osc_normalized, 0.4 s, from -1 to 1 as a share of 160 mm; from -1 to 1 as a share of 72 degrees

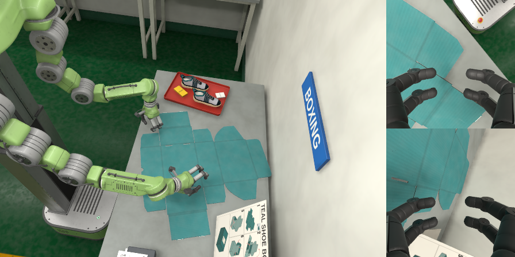R 743 -70 940, 65 54 -53, 34 42 84, 44, tips 18 -30 130, 18 30 130, -18 30 130, -18 -30 130. L 441 226 858, 5 -17 -98, -74 66 -15, 44, tips 18 30 130, 18 -30 130, -18 -30 131, -18 29 130. Base. Camera 710 -596 2014, -3 59 -80, 99 15 7

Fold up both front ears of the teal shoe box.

[-0.534, -0.260, -0.428, -0.339, 0.106, 0.390, 0.31, 0.000, 0.000, 0.000, 0.000, 0.000, 0.000, 0.000, 0.000, 0.000, 0.000, 0.000, 0.000, 0.009, -0.069, -0.099, -0.002, -0.045, -0.211, 0.31, 0.000, 0.000, 0.000, 0.000, 0.000, 0.000, 0.000, 0.000, 0.000, 0.000, 0.000, 0.000, 0.000, 0.000, 0.000]
